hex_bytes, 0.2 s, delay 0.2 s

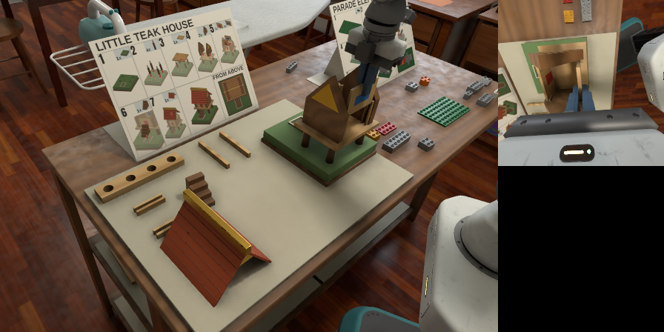R 274 419 757, 0 100 0, 67 0 -74, 5. Base. Camera 651, 3 66 75, 100 -5 0

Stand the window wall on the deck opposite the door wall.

8017FF8C7800800800FFA800800800
